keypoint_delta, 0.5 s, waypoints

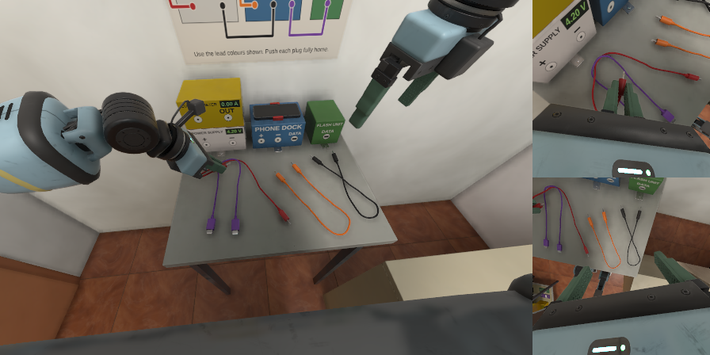R 191 170 278, -9 98 15, 86 0 51, 110. L -120 356 315, 43 84 32, 59 1 -81, 11. Base. Head -5 52. Camera 425, 0 79 62, 100 0 0

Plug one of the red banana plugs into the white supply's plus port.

R500500500 L494511522437501564436501527 B500500500
